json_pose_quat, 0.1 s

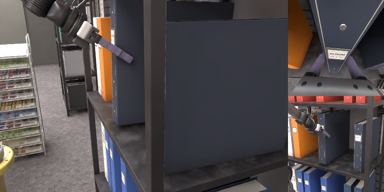R 390 -70 1104, 79 -19 -58, -23 -97 0, 57. Camera 71 -668 1217, 51 80 -32, 84 -54 -2
{"arm": {"position": [0.390, -0.070, 1.104], "rotation": [0.053, 0.884, -0.105, 0.453], "gripper": 0.057}}

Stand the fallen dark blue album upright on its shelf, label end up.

{"arm": {"position": [0.381, -0.112, 1.110], "rotation": [0.062, 0.877, -0.115, 0.463], "gripper": 0.052}}
